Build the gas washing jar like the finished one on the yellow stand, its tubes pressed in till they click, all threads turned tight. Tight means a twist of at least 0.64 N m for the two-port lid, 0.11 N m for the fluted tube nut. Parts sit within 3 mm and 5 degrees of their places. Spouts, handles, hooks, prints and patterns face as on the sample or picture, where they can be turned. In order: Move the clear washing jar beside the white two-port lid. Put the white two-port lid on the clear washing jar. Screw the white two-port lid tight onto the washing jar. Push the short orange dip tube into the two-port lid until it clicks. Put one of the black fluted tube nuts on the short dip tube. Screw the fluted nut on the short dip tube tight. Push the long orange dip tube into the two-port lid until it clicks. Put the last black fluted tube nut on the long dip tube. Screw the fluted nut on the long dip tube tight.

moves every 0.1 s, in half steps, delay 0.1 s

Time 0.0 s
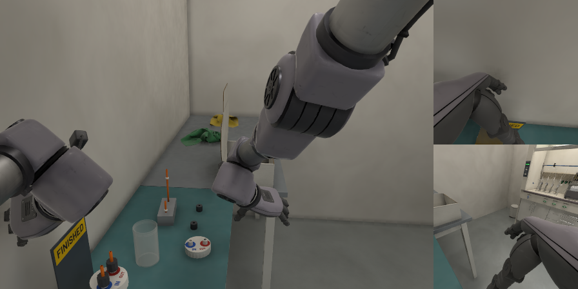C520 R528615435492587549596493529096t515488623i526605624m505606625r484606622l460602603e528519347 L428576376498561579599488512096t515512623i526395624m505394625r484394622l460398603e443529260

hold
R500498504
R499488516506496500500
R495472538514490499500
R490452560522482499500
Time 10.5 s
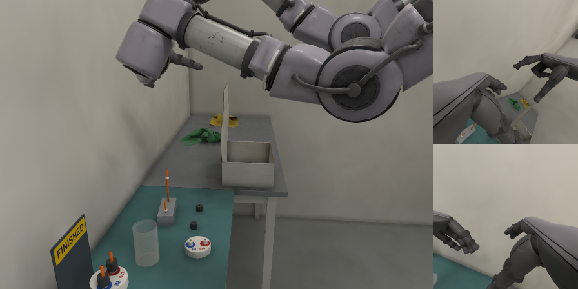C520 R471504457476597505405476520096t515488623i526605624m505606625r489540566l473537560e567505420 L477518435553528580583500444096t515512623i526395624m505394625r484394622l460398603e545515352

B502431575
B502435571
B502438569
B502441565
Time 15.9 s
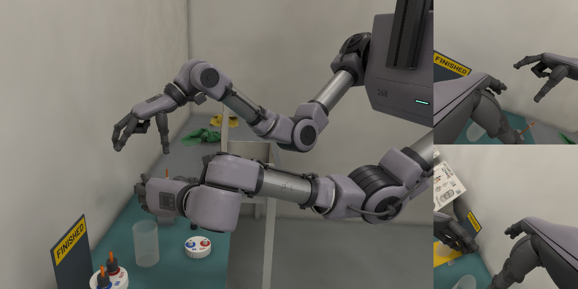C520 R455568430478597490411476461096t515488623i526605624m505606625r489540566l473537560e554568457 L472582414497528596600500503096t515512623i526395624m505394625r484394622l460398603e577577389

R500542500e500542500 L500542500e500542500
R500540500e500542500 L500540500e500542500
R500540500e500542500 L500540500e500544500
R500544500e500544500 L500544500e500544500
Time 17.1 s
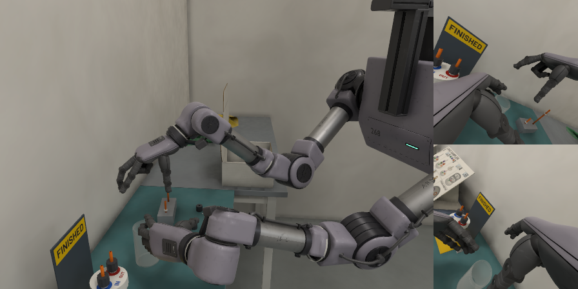C520 R455595430478597490411476461096t515488623i526605624m505606625r489540566l473537560e554595457 L472609414497528596600500503096t515512623i526395624m505394625r484394622l460398603e577604389

R500530500e496536498 L500532500e500540502
R500524500e496530498 L500526500e500536502
R500518500e498522500 L500518500e500524500
R500512500e500512500 L500512500e500512500
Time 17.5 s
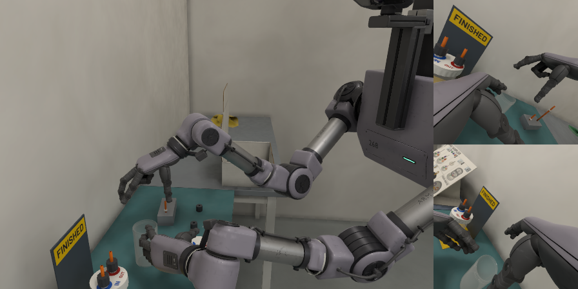C520 R455602430478597490411476461096t515488623i526605624m505606625r489540566l473537560e554603457 L472616414497528596600500503096t515512623i526395624m505394625r484394622l460398603e577613389

hold
hold
hold
R498508498502500496500t500503501i500497501m500497500
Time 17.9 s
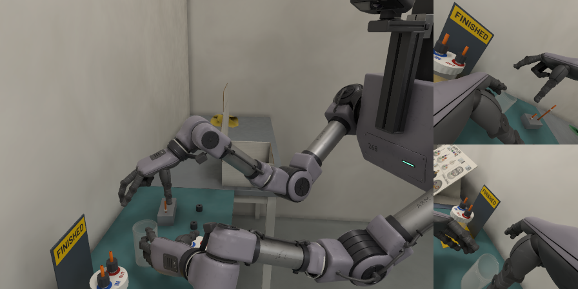C520 R455603430478597490411476461096t515488623i526605624m505606625r489540566l473537560e554604457 L472618414497528596600500503096t515512623i526395624m505394625r484394622l460398603e577614389

R494514496504500492500t500505501i500495501m500495500
R490526494506500488500m500495500
R486536495509500482500t500504501i500497500m500496500
R486542495511500478500t500509502i500497501m500496501r500500499l500501499
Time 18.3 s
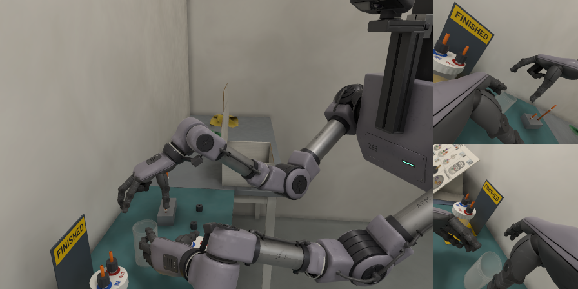C520 R454607429485599493410483460093t515493624i525600626m505601625r489540566l473537560e552602457 L472618414497528596600500503096t515512623i526395624m505394625r484394622l460398603e577614389

R488540494509500478500t500501500i500499500m500499500r500499500
R494532496507500484500t500505501i500498500m500498500r500500499
R498520498504502490500t500510501i500495501m500495500r500500497l500500498
R500510500502502496500t500497500i500501500m500501500r500501500l500500501
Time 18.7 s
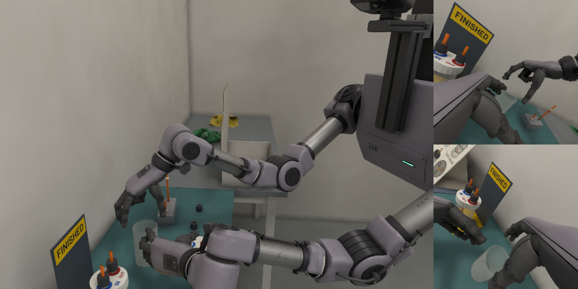C520 R452614428499600500408499460085t515498625i525598626m505598625r489540565l473538559e547596458 L472618414497528596600500503096t515512623i526395624m505394625r484394622l460398603e577614389

Rm500502500r500500501
hold
Rt500498499
R500502500t500499500m500499500
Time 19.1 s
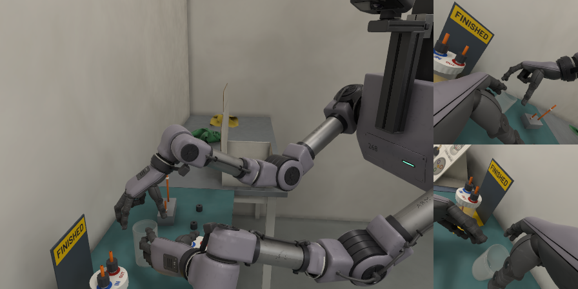C520 R452615428500600500408500460089t515495625i525599626m505599626r489540566l473538560e546596458 L472618414497528596600500503096t515512623i526395624m505394625r484394622l460398603e577614389

R500508500t500502500i500497500m500496500
R500516500t500503500
R500524500i500497500m500495500
R500528500t500502500i500497500m500495500
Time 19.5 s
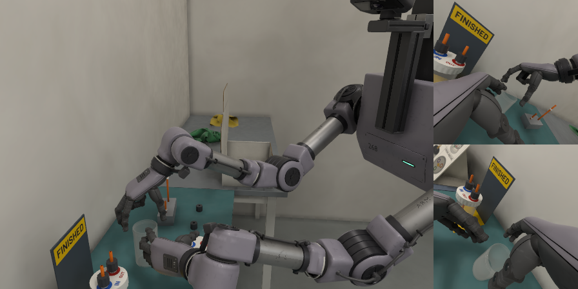C520 R452617428500600500408500460083t515497625i525596626m505595626r489540566l473538560e547596458 L472618414497528596600500503096t515512623i526395624m505394625r484394622l460398603e577614389

R500530500t500503500m500495500
R500528500500498500500i500497500m500495500
R500524500m500495500
R500520500t500502500i500497500m500495500
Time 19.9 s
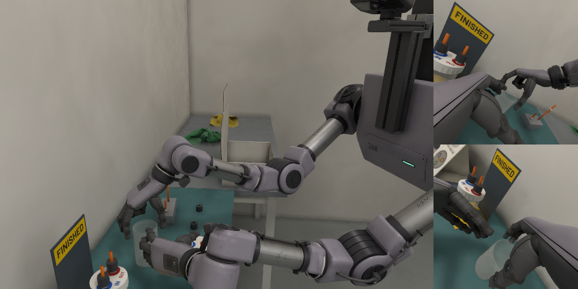C520 R452623428500600500409500460075t515500625i525592626m505589626r489540566l473538560e548599458 L472618414497528596600500503096t515512623i526395624m505394625r484394622l460398603e577614389

Rm500495500
Rt500502500i500497500m500495500
R498500500m500495500
Rt500502500i500498500m500495500
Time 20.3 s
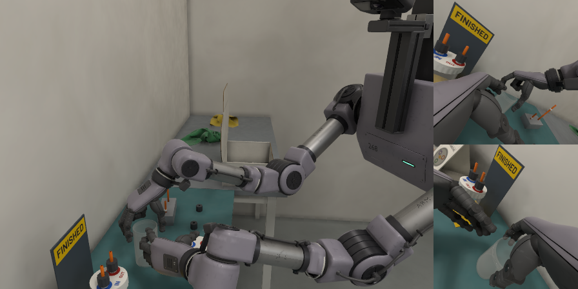C520 R452625428500600500409500460069t515502625i524589626m505583626r489540566l473538560e548600459 L472618414497528596600500503096t515512623i526395624m505394625r484394622l460398603e577614389

Rt500502499i500497499m500495499
Rm500494499
Rt499503500i500496500m500499500
Rt499499500i499494500
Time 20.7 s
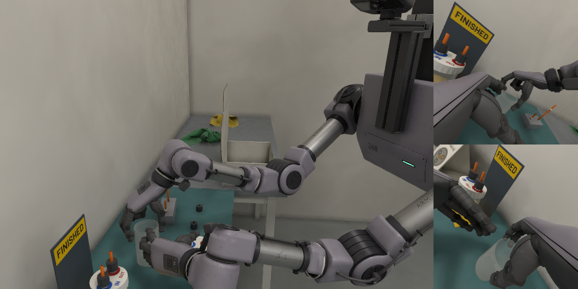C520 R452625428500600500409500460063t516503624i524586625m505578625r489540566l473538560e548599459 L472618414497528596600500503096t515512623i526395624m505394625r484394622l460398603e577614389

Rm500501500
Ri500495500
Ri500495500
Ri500495500
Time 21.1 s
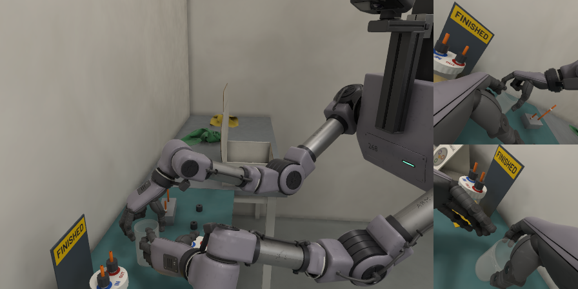C520 R452625428500600500409500460062t515502624i523579625m505579625r489540566l473538560e548600459 L472618414497528596600500503096t515512623i526395624m505394625r484394622l460398603e577614389

Ri500495500
Rt500504500i500499500m500499500
Rt501509501i500498500m500497500r500500499l500500498
Rt501513500i500497499m500495499r500500497
Rt501512500i500495499m500495499l500500497
Rt500512500i499493499m500494499r500500497
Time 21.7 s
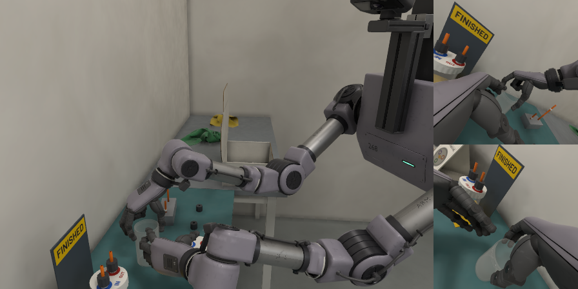C520 R452625428500600500409500460058t515505625i523577625m505578625r489540564l473538558e548599459 L472618414497528596600500503096t515512623i526395624m505394625r484394622l460398603e577614389

Rm500493499r500500497l500500498
Rl500500498
Rr500500497l500500498
R500498500
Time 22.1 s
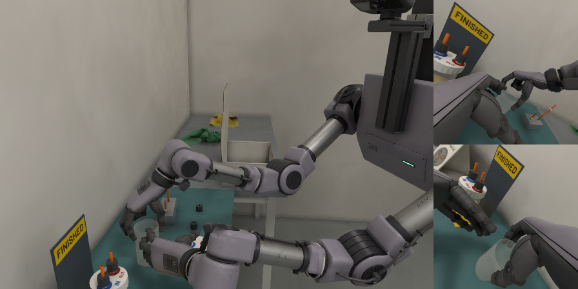C520 R452625428500600500409500460057t515505625i523576625m505577625r489540560l473538555e548599459 L472618414497528596600500503096t515512623i526395624m505394625r484394622l460398603e577614389

R500490502t501512500r500501497l500501498
R502478504
R509468522
R520466543r500501499l500501498
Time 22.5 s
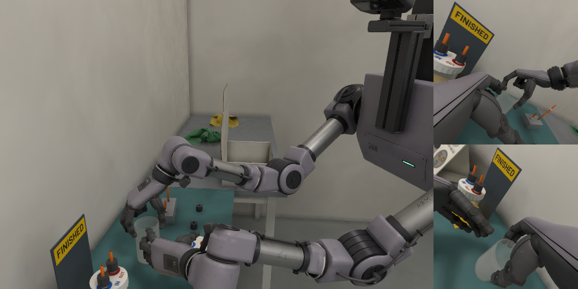C520 R453622429500600500409500460057t515505625i523576625m505577626r488541557l473539553e548599459 L472618414497528596600500503096t515512623i526395624m505394625r484394622l460398603e577614389

R528480563
R533498571 L500500502
R531516569
R526524559
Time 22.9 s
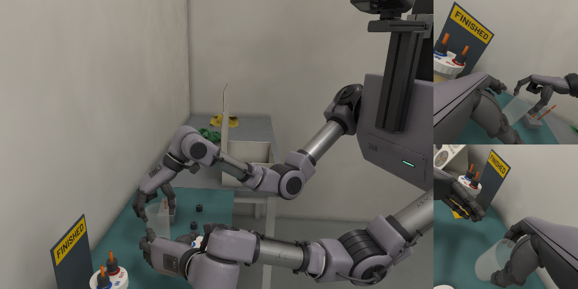C520 R458619442499600500408499460057t515505625i523576625m505577626r488542556l472540551e550606463 L472618414497528596600500503096t515512623i526395624m505394625r484394622l460398603e577614389

R515526535
R506524512
R500516502
R498508500
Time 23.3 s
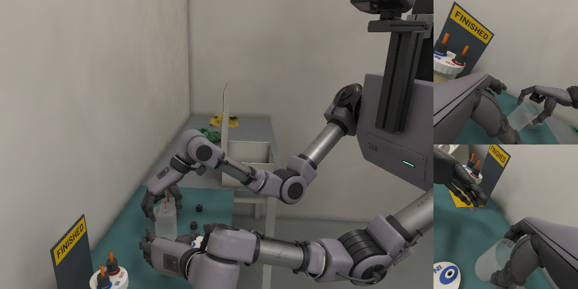C520 R461625448500600500409500460057t515505625i523576625m505577626r488542556l472540551e553612469 L472618414497528596600500503096t515512623i526395624m505394625r484394622l460398603e577614389

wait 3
Rt500506500i500497500m500497499
Rt500501500i500500501m500499500
Rt500499500i500501500m500501500
Rm500501500
Rt500499500i500501499m500501500
R500498500i500502500m500502500
R500490500t500496500i500505500m500505500
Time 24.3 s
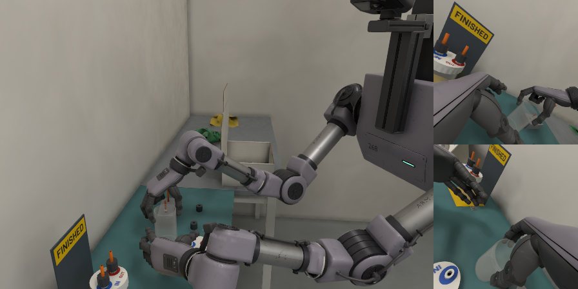C520 R461625448500600500409500460061t515502624i523578625m505579626r488542556l472540551e554613469 L472618414497528596600500503096t515512623i526395624m505394625r484394622l460398603e577614389

R500478500t500493500i501512500m500512500r500499504l500499504
R502462500500498502500t500490500i502516500m500515500r500499505
R504454500500492504500t501490499i501516500m500515500r500499505l500499505
R516466495498484510500t501493499i501510501m500513500r500499505l500499504
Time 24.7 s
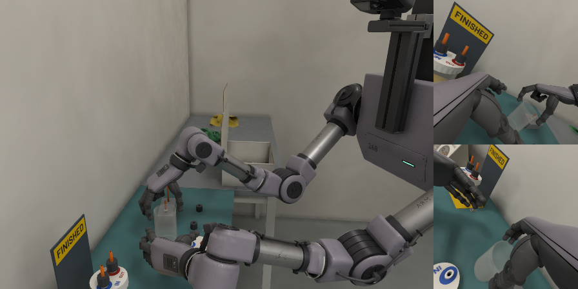C520 R461621448499600500409499459080t514495624i524590625m505590626r488541560l473539554e553611468 L472618414497528596600500503096t515512623i526395624m505394625r484394622l460398603e577614389

R530488491497476516500i501507500m500509500r500499504l500499504
R540508488497470518500i500504499r500500503
R540518488497470518500r500500502
R536522489497470518500
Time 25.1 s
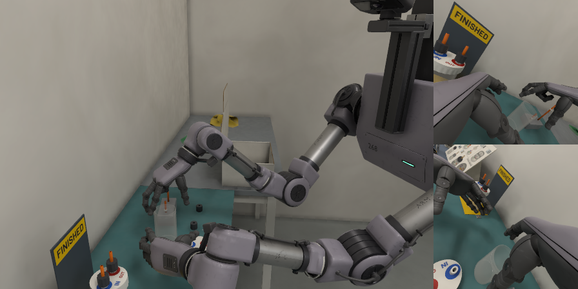C520 R466617447489599497417490445096t515488623i526602626m505604626r489540565l473538559e557615468 L472618414497528596600500503096t515512623i526395624m505394625r484394622l460398603e577614389

R534524489497470516500
R534526491498470510500t500501500
R534528489502470504500
R534528489506470494500
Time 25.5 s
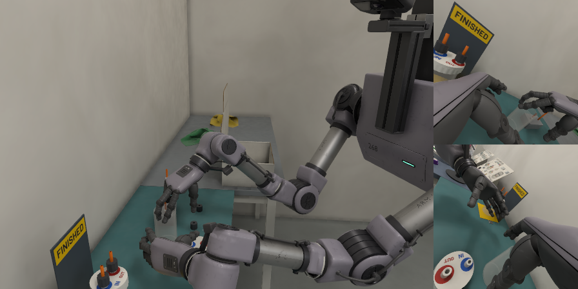C520 R473622444479597492433480429096t515488623i525599626m505604626r489540566l473538559e565623471 L472618414497528596600500503096t515512623i526395624m505394625r484394622l460398603e577614389

R536530487507470486500
R534532487509470482500
R532534487511472482500
R528534487511474484500
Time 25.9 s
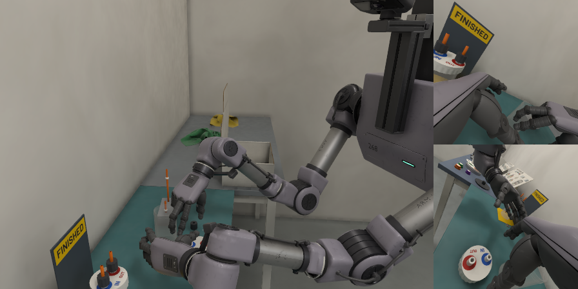C520 R481628442488599494449488415096t515489623i525599626m505604626r489540566l473538559e566623472 L472618414497528596600500503096t515512623i526395624m505394625r484394622l460398603e577614389

R522532489509476486500
R514524493506482490500
R506514498504490494500
R502506500502496496500
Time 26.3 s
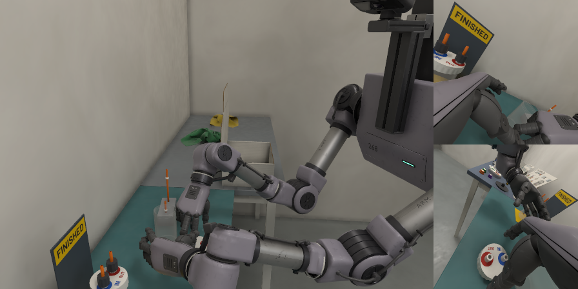C520 R486635440498600499464499407096t515489623i525599626m505604626r489540566l473538559e564622471 L472618414497528596600500503096t515512623i526395624m505394625r484394622l460398603e577614389

R500502500
hold
hold
R500508500t500507501i500503499m500499499
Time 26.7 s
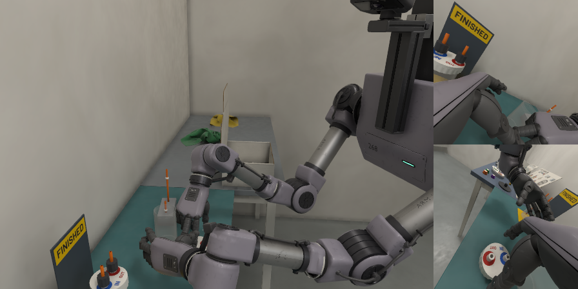C520 R487636440500600500465500406096t515489623i525599626m505604626r489540566l473538559e563622471 L472618414497528596600500503096t515512623i526395624m505394625r484394622l460398603e577614389

R500516500500502500500t500510501i500500499m500496499
R502522500500504500500i500500499m500496500
R502524500500506502500t500507500i500501499m500494500
R500526500500506502500t499507500i500503498m500494500
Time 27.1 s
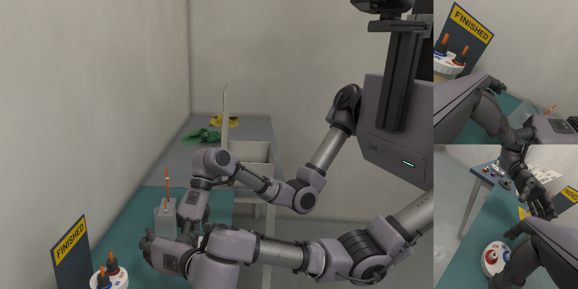C520 R487639440500600500464500407084t516499624i525596627m505600625r489540566l473538559e565623472 L472618414497528596600500503096t515512623i526395624m505394625r484394622l460398603e577614389

R500526500500504500500t499507500i500504498m500495500
R500522498500504500500t500507500i501508498m500495500
R500518498t500501500m500495500
Ri501507498m500495500
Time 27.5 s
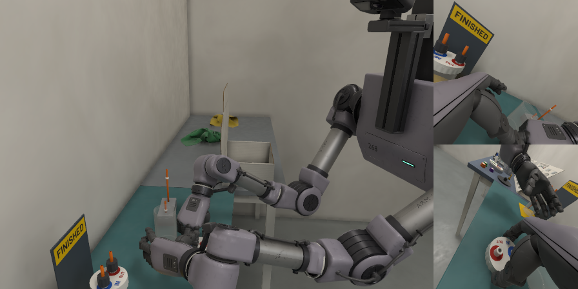C520 R487645440500600500460500408075t515506624i525601626m505593625r489540566l473538559e568625472 L472618414497528596600500503096t515512623i526395624m505394625r484394622l460398603e577614389

R500504500t500504500i500502499m500499500
Rt501512500i500497501m500496500r500500498l500500499
Rt501518500i500493502m500493500r500500497l500500497
Rt501518499i500494501m500490499r500500497
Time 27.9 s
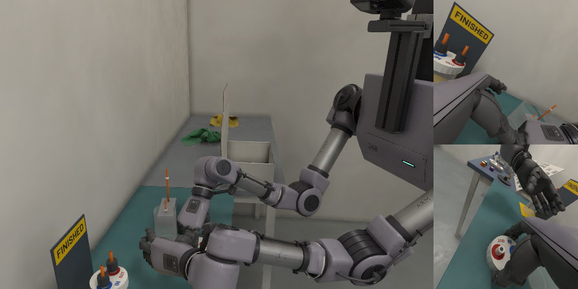C520 R487645440500600500460500408072t515508624i525599626m505592625r489540565l473538559e568625472 L472618414497528596600500503096t515512623i526395624m505394625r484394622l460398603e577614389

Rt500516499i500495501m500488499r500500497l500500498
Rm500486499r500500497l500500498
Rt500516498r500500497l500500498
Rt500512499i500499500m500489499
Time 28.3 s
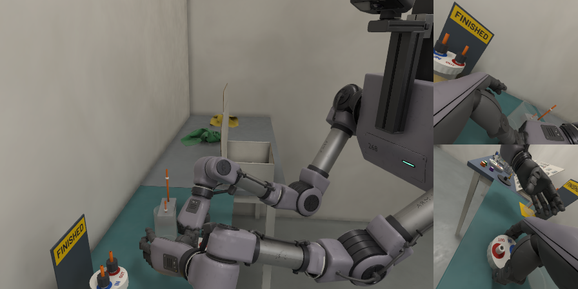C520 R487645440500600500460500408069t515510625i525595627m505593625r489540561l473538556e568625472 L472618414497528596600500503096t515512623i526395624m505394625r484394622l460398603e577614389

Rt500504500m500496500r500500501l500500501
Rt500499500i500501500m500501500r500500502
hold
Rt500499500i500501500m500501500
Ri500501500m500501500
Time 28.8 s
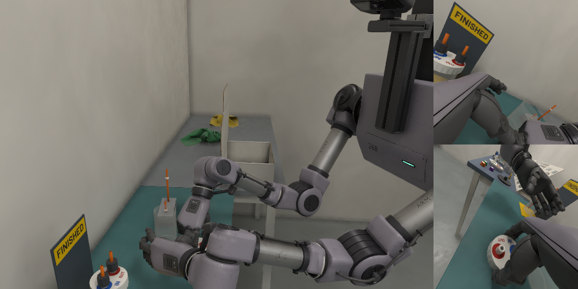C520 R487645440500600500460500408073t515508624i525597627m505595625r489540562l473538556e568625472 L472618414497528596600500503096t515512623i526395624m505394625r484394622l460398603e577614389

Rt500497500i500502499m500503500
Rt500491500i500504499m500506500r500500501l500500501
Rt500486500i501507498m500507500r500500503l500500502
Rt500488500i501509497m500504500r500500503l500500503
Ri501505498m500501500r500500503
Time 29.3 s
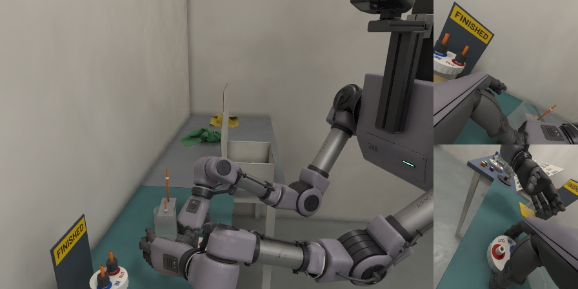C520 R487645440500600500460500408090t515496625i526602626m505602625r489540564l473538558e568625472 L472618414497528596600500503096t515512623i526395624m505394625r484394622l460398603e577614389

R500498500
hold
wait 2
Rt500502500i500499500m500496500
Rt500504500i500498500m500495500
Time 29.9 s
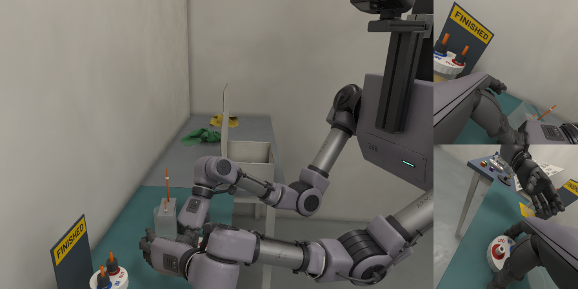C520 R487645440500600500460500408094t515493624i525601626m505602625r489540566l473538559e568625472 L472618414497528596600500503096t515512623i526395624m505394625r484394622l460398603e577614389

Rt500504500i500499499m500495500
R500502500t500504499m500495500
Rt500504500i500503498m500495500
R500502500498500498500t500504500i501506498m500495500
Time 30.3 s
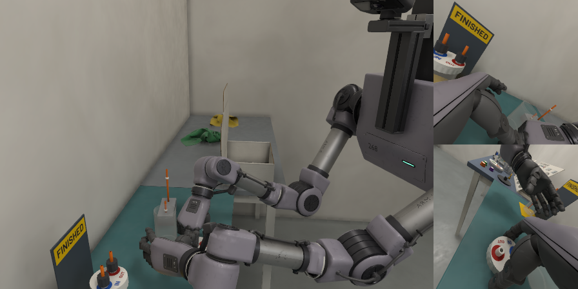C520 R487645439500600500460500408083t515498624i525595627m505596625r489540566l473538559e568625472 L472618414497528596600500503096t515512623i526395624m505394625r484394622l460398603e577614389

Rt500506500i501508498m500495500
R500500502500500500500m500495500
Rt500505500m500495500
Rt500501500m500499500
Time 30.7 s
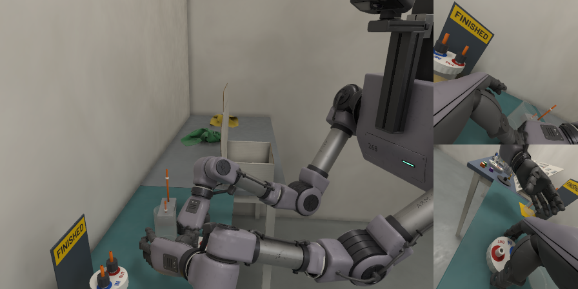C520 R487645440500600500460500408077t515504624i525601626m505590625r489540566l473538559e568625472 L472618414497528596600500503096t515512623i526395624m505394625r484394622l460398603e577614389

Rt500508501i500497501m500497500r500500499l500500499
Rt500515500i500494502m500494500r500500497l500500497
Rt500518499i500492502m500491499
Rm500490499r500500497l500500498
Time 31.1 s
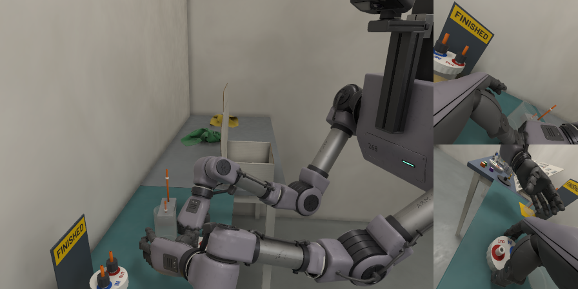C520 R487645440500600500460500408072t515507625i525599627m505591625r489540564l473538557e568625472 L472618414497528596600500503096t515512623i526395624m505394625r484394622l460398603e577614389

Ri500496501m500487499r500500497l500500498
Ri500497500m500485498l500500498
R500498500t500514499i500497500m500484498r500500497l500500498
R500488500500502500500l500501498
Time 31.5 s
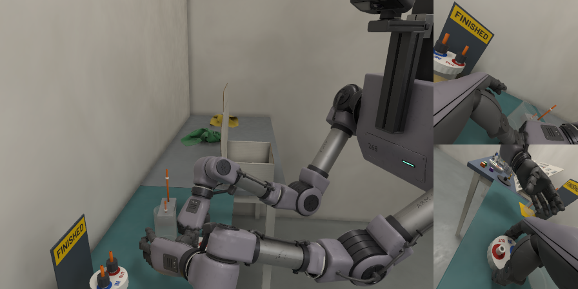C520 R487645440500600500460500408069t515509624i525593628m505591625r489540561l473538555e568625472 L472618414497528596600500503096t515512623i526395624m505394625r484394622l460398603e577614389

R500474500498506502500m500486498r500501497l500501498
R498456500496516506500
R496440502494524508500r500501498l500501498
R494428504490530510500
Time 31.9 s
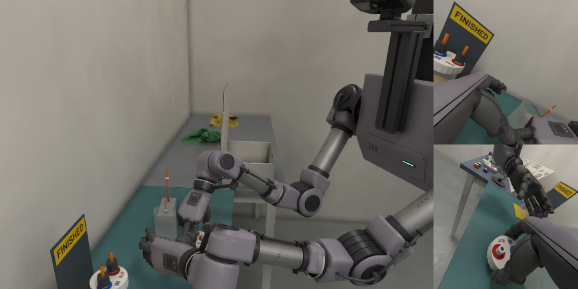C520 R486638440497600498453497412068t515509624i525592627m505591625r488541557l473539553e568625471 L472618414497528596600500503096t515512623i526395624m505394625r484394622l460398603e577614389

R488422508490532510500 L498500502
R482420511490534512500m500486499r500501499l500501499 L492504510
R474420511490536512500 L483508523
R470424513490536512500 L470518547
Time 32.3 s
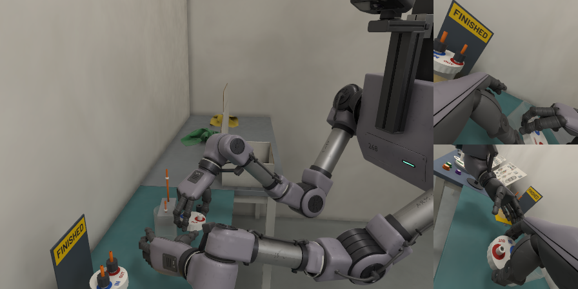C520 R483622441488599492434486426068t515509624i525592627m505591625r488542556l472540551e569623467 L471618416497528596600500503096t515512623i526395624m505394625r484394622l460398603e577614389

R467428515492534510500 L461528570500498500500
R465434517492534508500 L465534581
R461436518494536506500 L473536581
R462446513496536498500 L484528563
